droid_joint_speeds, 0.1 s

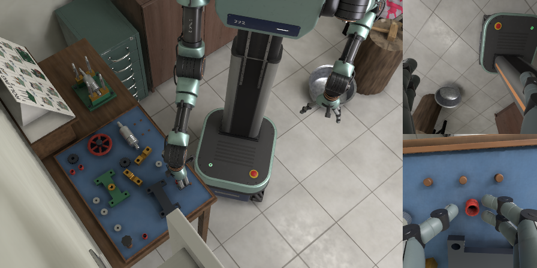R joints 17 -4 57 -3 -74 -48, 487 -203 833, 0 0 -100, 65 76 0, 29, tips 0 -24 145, 12 23 147, -12 22 147. L joints -57 21 118 13 -60 101, 93 310 874, 0 0 -100, 0 -100 0, 126, tips 0 75 145, 12 -74 147, -12 -74 147. Torso joints 932. Base. Camera 1095 -12 2446, -45 -8 -89, -21 98 2

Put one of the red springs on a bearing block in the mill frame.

[0.00, 0.00, 0.00, 0.00, 0.00, 0.00, 0.77, 0.000, 0.000, 0.000, 0.000, 0.000, 0.000, 0.000, 0.000, 0.000, 0.00, 0.00, 0.00, 0.00, 0.00, 0.00, 0.00, 0.000, 0.000, 0.000, 0.000, 0.000, 0.000, 0.000, 0.000, 0.000, 0.000, 0.000, 0.000, 0.00]
